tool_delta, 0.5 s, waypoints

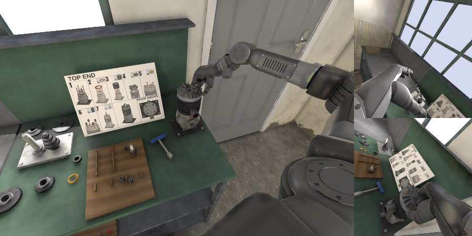R 95 421 572, -11 99 6, -89 -12 45, 9, tips 15 30 124, 16 63 125, 6 44 74, -10 40 66, -21 39 59. L -454 42 -33, 7 43 90, 100 3 -9, 96, tips 15 12 123, 21 -106 124, 4 -106 125, -13 -107 122, -28 -104 102. Base. Head -34 45. Camera 1474, 0 71 70, 100 0 0

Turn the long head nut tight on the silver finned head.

R473517500500500500501t500500500i499500500m500500500r500500500l500500500 L500500500 B500500500 E500500
